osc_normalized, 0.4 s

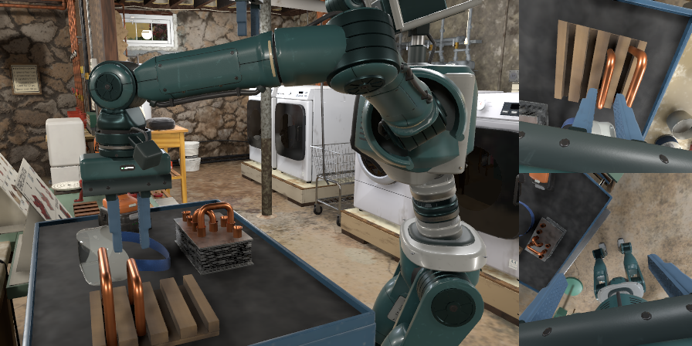R 416 -6 446, 0 0 -100, 0 -100 0, 110. L 439 555 125, 1 -1 -100, 82 58 0, 24. Base. Camera 130 1074 344, 23 -95 -21, -97 -24 -1

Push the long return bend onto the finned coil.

[0.000, 0.000, 0.000, 0.000, 0.000, 0.000, -1.00, -0.006, 0.004, -0.196, 0.000, 0.000, 0.000, 0.56, 0.000, 0.000, 0.000]
